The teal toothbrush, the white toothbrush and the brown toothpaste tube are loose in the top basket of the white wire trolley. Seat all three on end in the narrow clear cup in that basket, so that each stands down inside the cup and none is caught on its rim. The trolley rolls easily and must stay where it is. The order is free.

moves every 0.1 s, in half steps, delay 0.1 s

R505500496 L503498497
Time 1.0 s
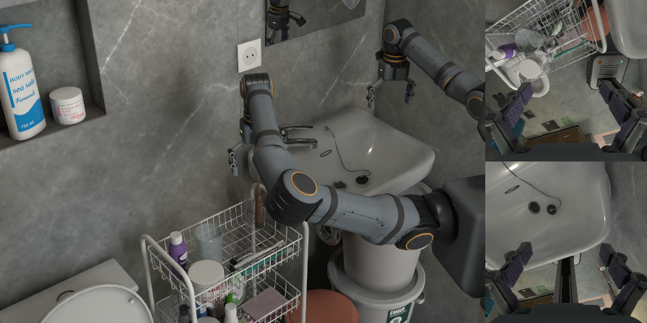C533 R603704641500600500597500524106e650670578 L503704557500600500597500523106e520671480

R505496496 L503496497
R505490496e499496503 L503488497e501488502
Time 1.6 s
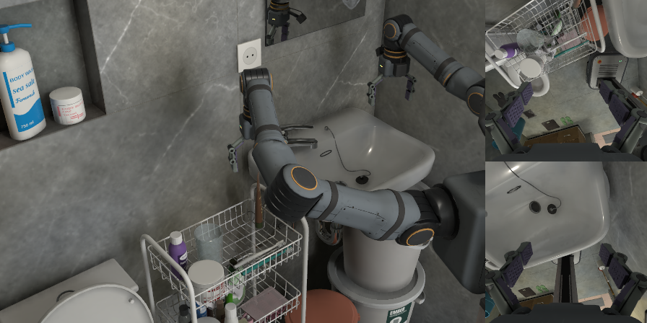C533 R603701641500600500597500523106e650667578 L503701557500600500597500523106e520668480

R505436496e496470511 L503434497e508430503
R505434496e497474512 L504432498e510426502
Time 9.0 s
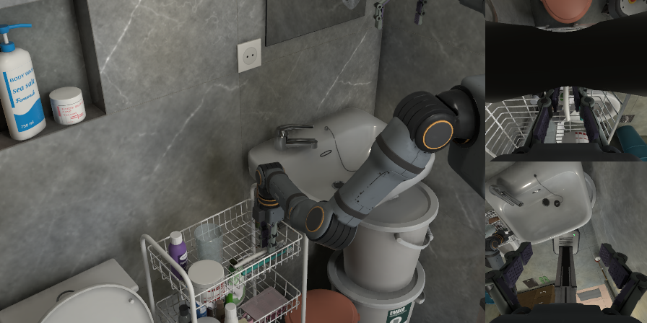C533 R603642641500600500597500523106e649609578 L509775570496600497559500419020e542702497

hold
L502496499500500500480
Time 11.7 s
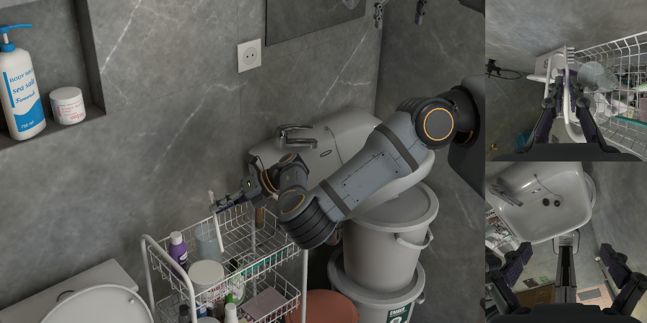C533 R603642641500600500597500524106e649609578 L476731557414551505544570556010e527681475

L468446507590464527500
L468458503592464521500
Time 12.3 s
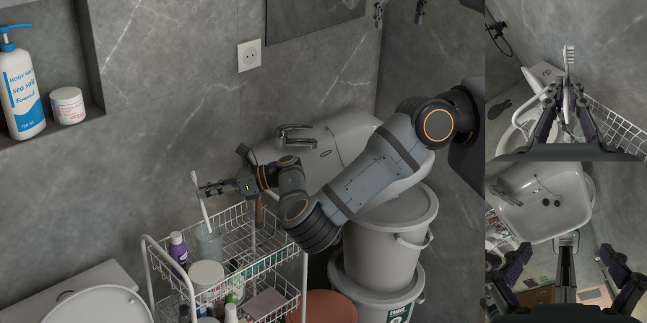C533 R603642641500600500597500524106e649609578 L468720558404527505510517598010e530686477

L504502483526480504500
hold
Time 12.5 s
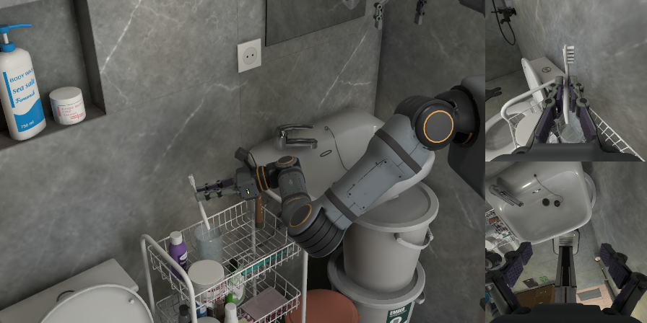C533 R603642641500600500597500524106e649609578 L467720556403525498498498600010e532690478

L503496497503496501500
hold
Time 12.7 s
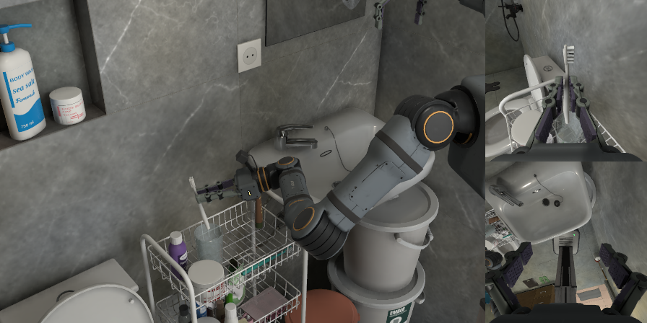C533 R603642641500600500597500524106e649609578 L468720555403524494492490599010e533691479

hold
hold
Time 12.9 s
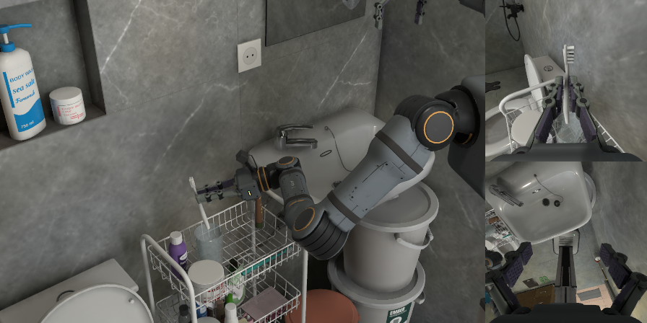C533 R603642641500600500597500523106e649609578 L468720555403524494491490599010e534692479

L503518497
L503540497500502500500
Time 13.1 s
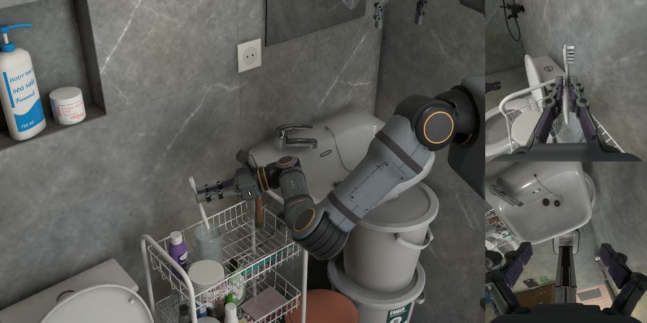C533 R603642641500600500597500524106e649609578 L468720555403524493491490599010e534692479

L503566497
L504582498
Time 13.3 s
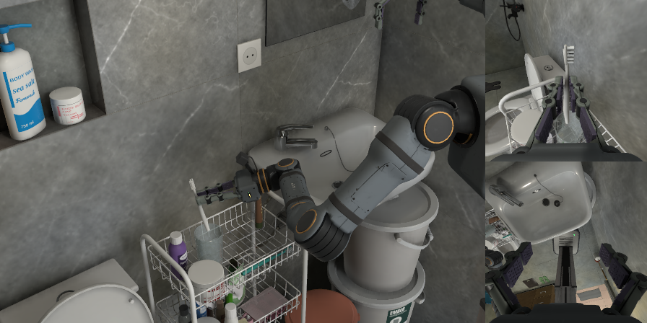C533 R603642641500600500597500524106e649609578 L468723555403524494491490599010e536694480

L504590498
L504588500500502500500
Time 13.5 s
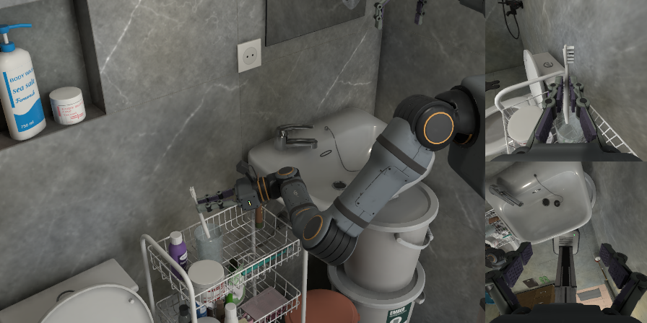C533 R603642641500600500597500524106e649609578 L468730555403523494491490599010e540698481

L504572498
L504556498
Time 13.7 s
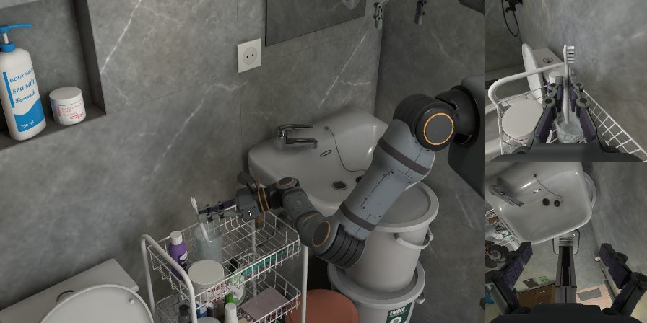C533 R603642641500600500597500524106e649609578 L468738555403523494491490599010e545702483

L503542497
L504534498502500499516
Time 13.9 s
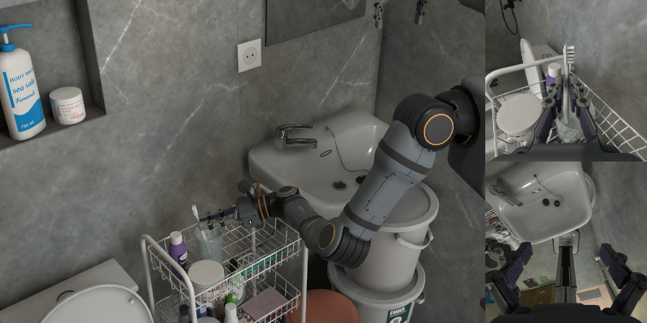C533 R603642641500600500597500523106e649609578 L468744555403523494492490599010e548704485

L504522498
hold
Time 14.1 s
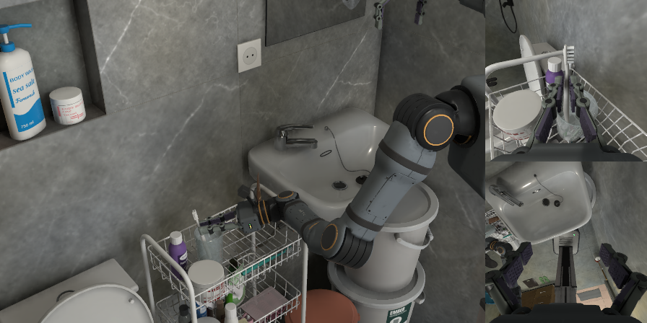C533 R603642641500600500597500524106e649609578 L468747555403523494492490599010e549705486

hold
hold
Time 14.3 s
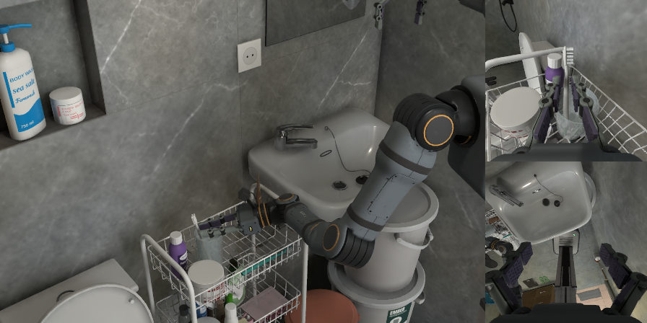C533 R603642641500600500597500524106e649609578 L468749555403523494492490599023e550706487

L501496497
hold
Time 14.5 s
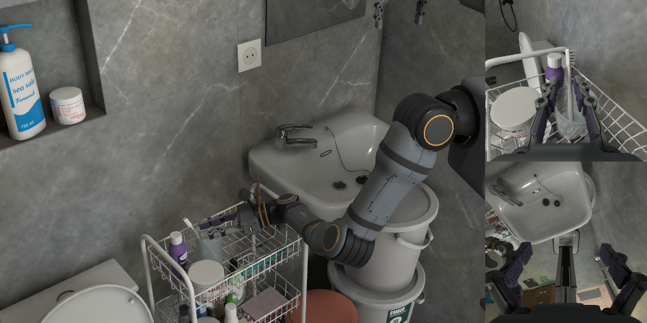C533 R603642641500600500597500524106e649609578 L468749555403523494492490599026e550706487

hold
hold
L520482500
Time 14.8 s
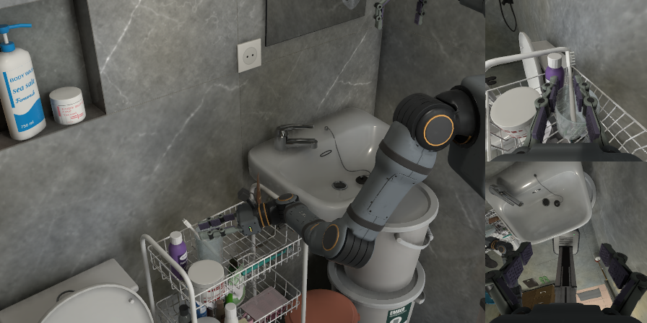C533 R603642641500600500597500524106e649609578 L468749555403524495492490599026e550706487

L538468501496504500500
L549460503478516494500
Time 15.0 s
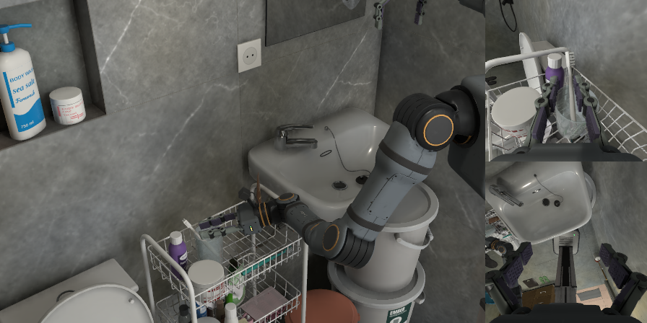C533 R603642641500600500597500524106e649609578 L468748555403524495492490599026e550706486

L549466503456530488497
L544478505436540482500
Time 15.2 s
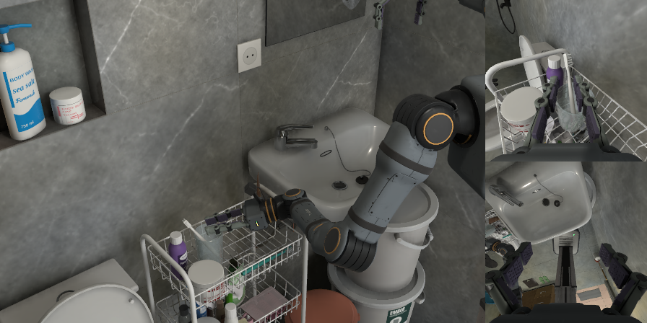C533 R603643641500600500597500524106e649609578 L473744556403525498497496600026e551705483

L538492508425546478500
L534500509421548473500
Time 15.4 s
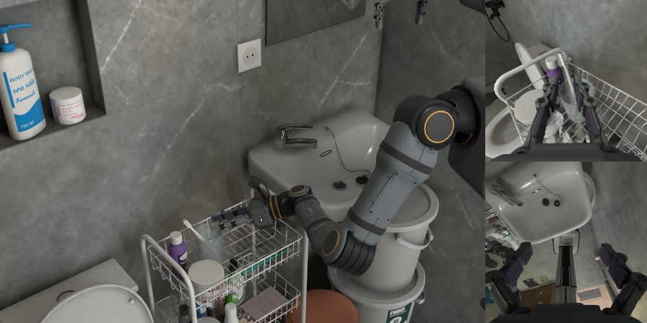C533 R603642641500600500597500523106e649609578 L477743556405531504509516598023e549703478

L534504507420550471500
L535506507424550470500
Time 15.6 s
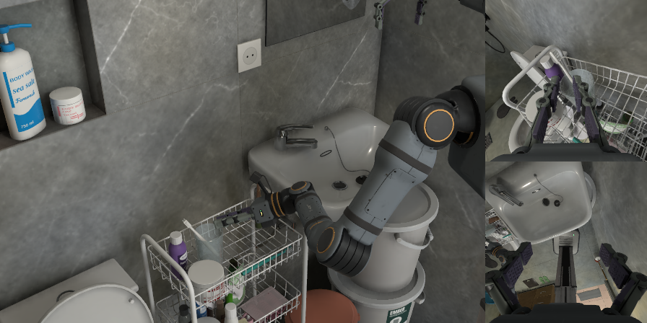C533 R603642641500600500597500523106e649609578 L480743557409540509525537590023e546700475

L537506506427550466500
L539508505429548465500
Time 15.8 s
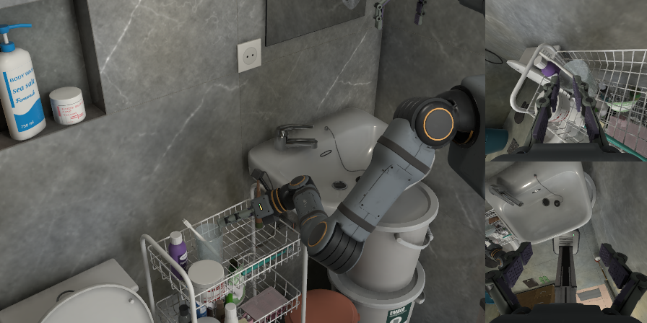C533 R603643641500600500597500524106e649609578 L483744558414550512541552575023e541695473

L539508505431548462500
L541510504433550461500
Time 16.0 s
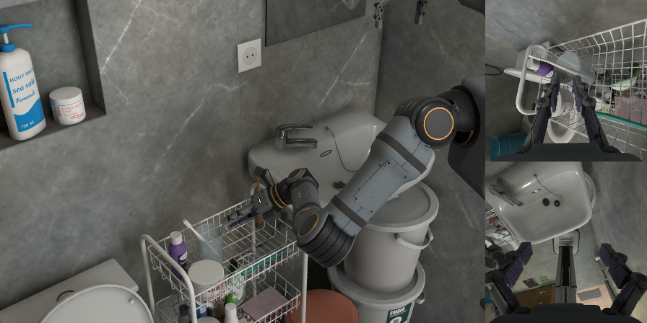C533 R603642641500600500597500524106e649609578 L486745558422561512556561556023e536690472

L541508504437552460500
L543508503439552459500
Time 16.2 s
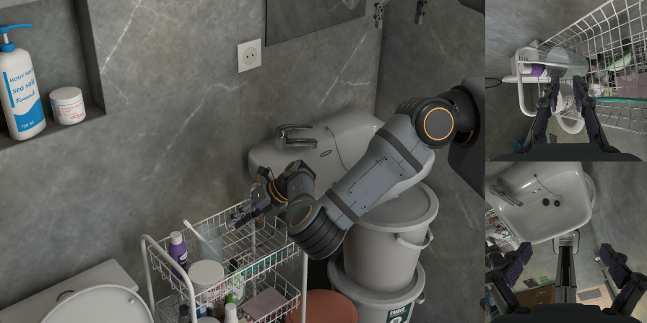C533 R603642641500600500597500524106e649609578 L489746558431572509570563534023e531686474

L542508502442554457500
L544510501444556456500
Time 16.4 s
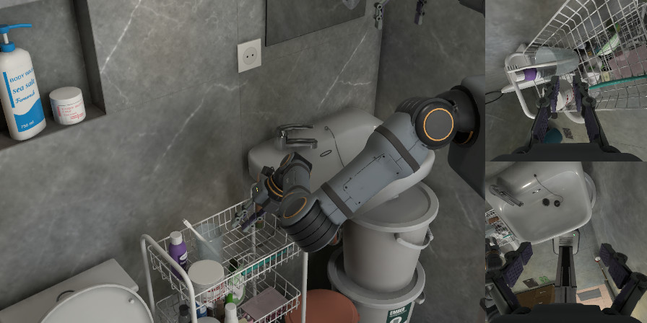C533 R603642641500600500597500524106e649609578 L492747559439579507578560517023e528683475

L546510502448560455500
L548510501452566455500
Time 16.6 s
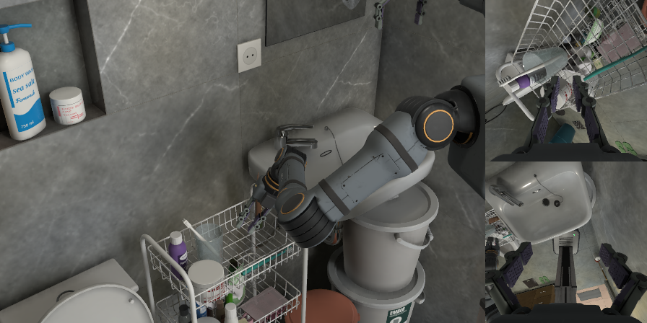C533 R603642641500600500597500524106e649609578 L495748559450587502586550494023e527682478

L550510500457572455500
L549512498461576460500
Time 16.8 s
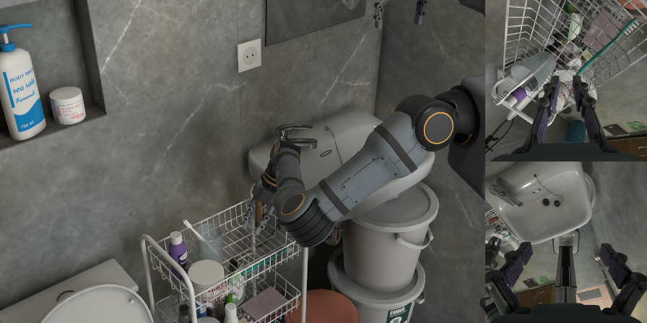C533 R603642641500600500597500524106e649609578 L500749559465594495588531465023e527684481

L549514498467578464500
L539514499473568472500
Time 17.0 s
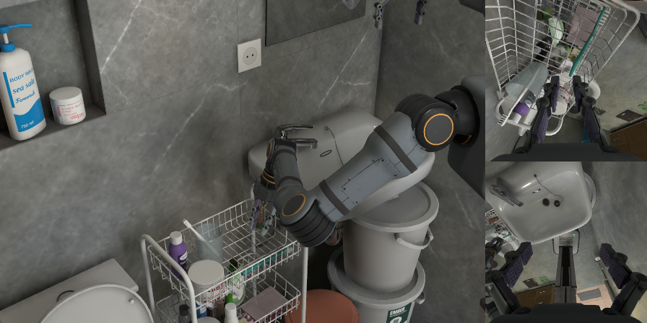C533 R603642641500600500597500523106e649609578 L504750559475596491581516443023e528686483

L527512497479552481500
L514508498487532490500
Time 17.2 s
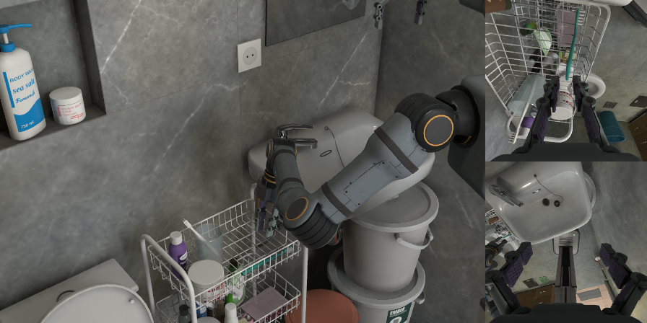C533 R603642641500600500597500524106e649609578 L507751559480597489571507430023e530689485

hold
hold
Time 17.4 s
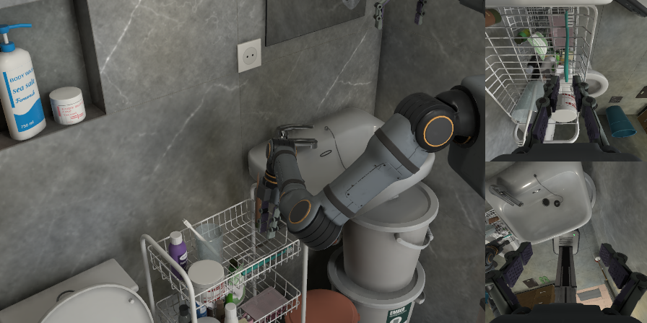C533 R603642641500600500597500523106e649609578 L509753559483598486561499421023e532692487

hold
hold
L510514502505500496500
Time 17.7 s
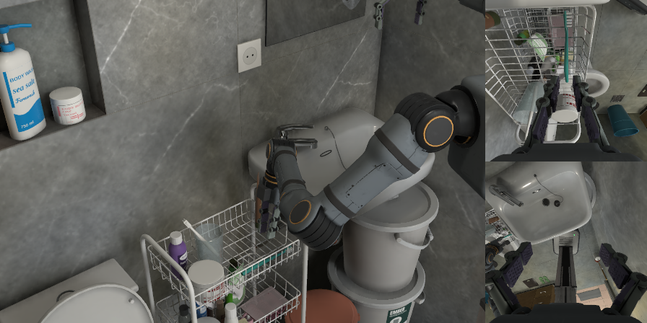C533 R603642641500600500597500523106e649609578 L509753559483598486560499420023e532692487

L517536510506500489500
L529564516511500480500
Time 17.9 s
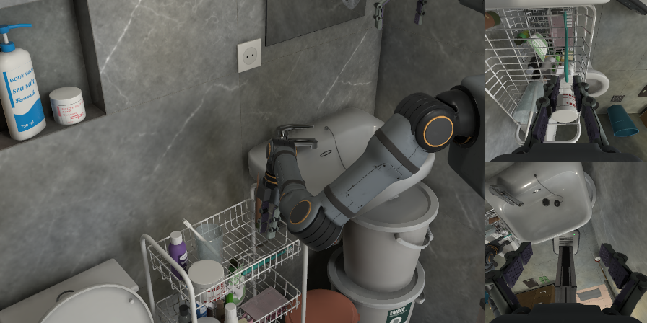C533 R603642641500600500597500524106e649609578 L509753560483598487560499420023e532692487

L534580523514502477500
L529584516511502480500
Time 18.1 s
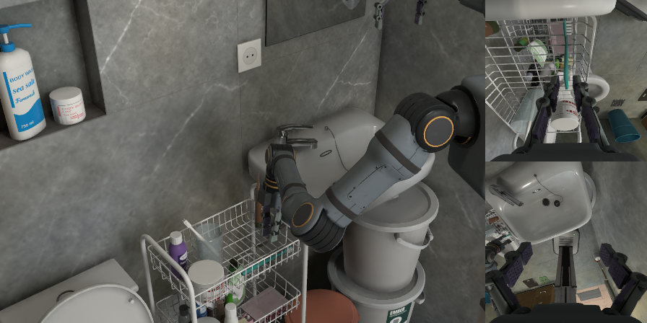C533 R603642641500600500597500524106e649609578 L510757560487598488560499420023e534695488

L520578511508502488500
L510562502
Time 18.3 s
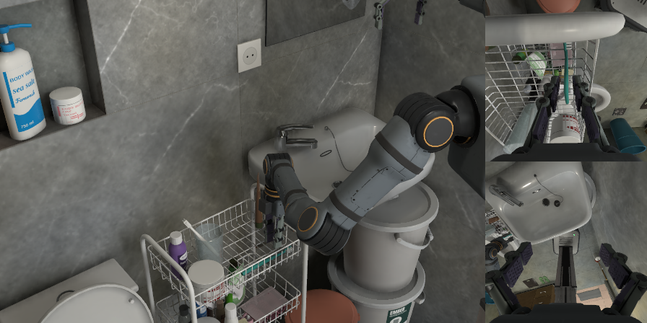C533 R603642641500600500597500524106e649609578 L514766563495600493560497420023e538698489

L506546499
L503526497
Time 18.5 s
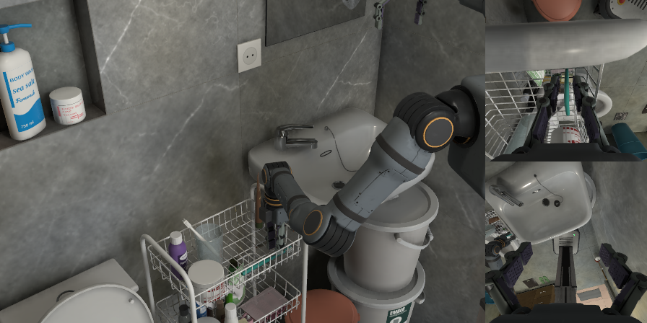C533 R603642641500600500597500524106e649609578 L514771564498600494559496420023e541701491

hold
L502500499
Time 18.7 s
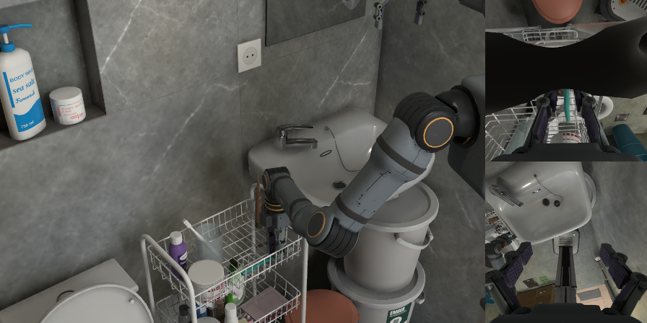C533 R603642641500600500597500524106e649609578 L515776563498600494559497420023e542702491

L502498499500500500477
hold
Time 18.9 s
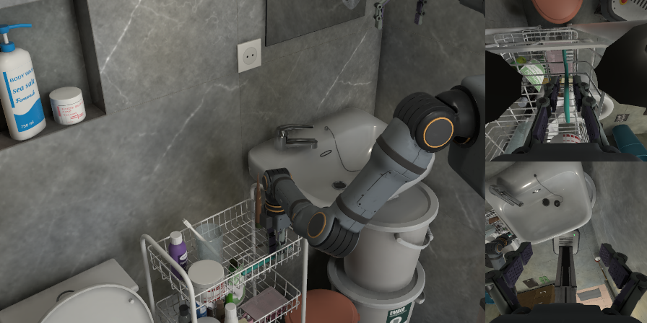C533 R603642641500600500597500523106e649609578 L515776563498600494559497420023e542702491

hold
hold
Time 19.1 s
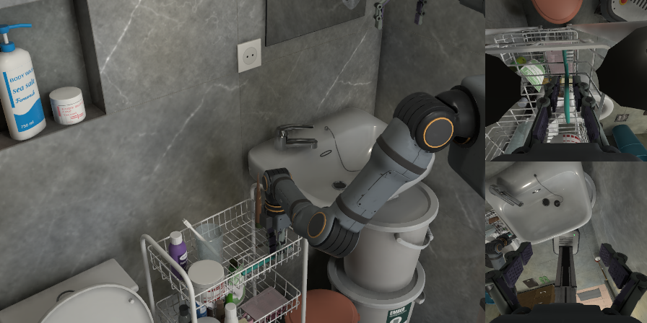C533 R603642641500600500597500524106e649609578 L515776564498600494559497420019e542702491

hold
hold
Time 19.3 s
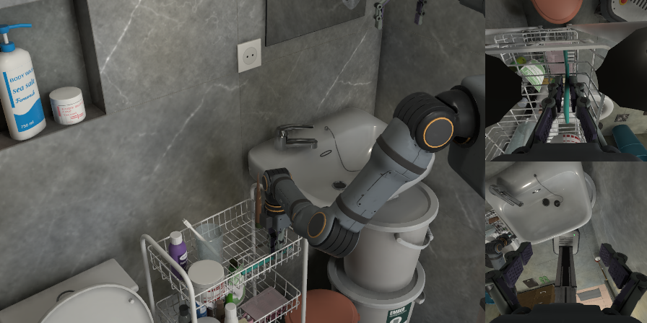C533 R603642641500600500597500524106e649609578 L515776564498600494559497420010e542702491

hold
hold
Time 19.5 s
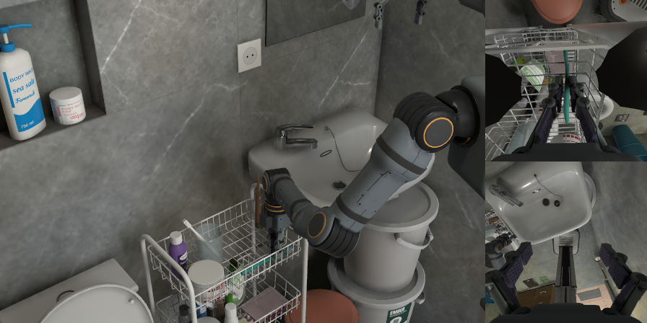C533 R603642641500600500597500524106e649609578 L515776564498600494559497420010e542702491

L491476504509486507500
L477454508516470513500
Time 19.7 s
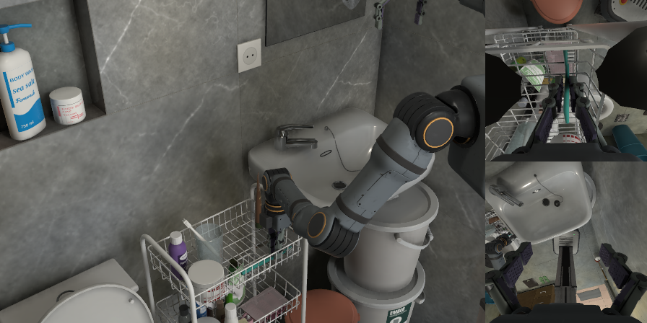C533 R603642641500600500597500524106e649609578 L515776564498600494559497420010e542702491

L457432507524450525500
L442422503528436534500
